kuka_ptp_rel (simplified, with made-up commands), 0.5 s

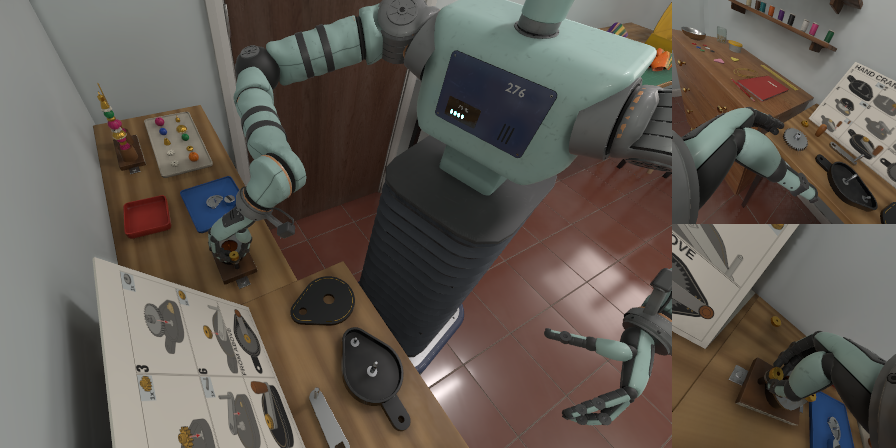R joints 64 50 -67 104 70 -107 132, 530 -194 61, 0 0 -100, 87 -50 0, 14, tips 13 25 104, 20 53 105, 5 51 106. L joints -51 83 19 144 1 -31 172, 340 323 154, 54 -71 -45, -72 -67 19, 81, tips 13 10 103, 18 -89 104, 3 -89 105. Torso joints 274. Base. Camera 682 184 601, -50 -42 -76, -71 70 8

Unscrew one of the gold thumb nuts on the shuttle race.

R: PTP_REL {A1 -2.95, A2 6.04, A3 1.58, A4 3.12, A5 -8.00, A6 21.39, A7 -28.47}
R: GRIP(0.0)
R: SET_thumb({thumb_x 0.5, thumb_y 5.7, thumb_z -2.0})
R: SET_index({index_x -0.8, index_y -2.2, index_z -0.9})
R: SET_middle({middle_x 0.1, middle_y -3.3, middle_z -1.7})
L: PTP_REL {A1 -0.05, A2 -0.03, A3 0.04, A4 0.06, A5 -0.01, A6 -0.03, A7 -0.01}
